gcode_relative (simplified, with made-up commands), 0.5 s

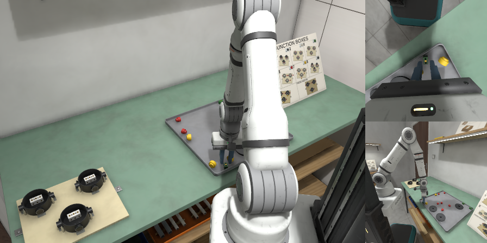R 125 -356 38, 0 0 -100, 99 17 0, 19. Base. Camera 189 457 824, 10 -79 -60, -99 -12 0

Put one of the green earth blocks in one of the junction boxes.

G91 G1 X-0.1 Y-0.3 Z-11.6
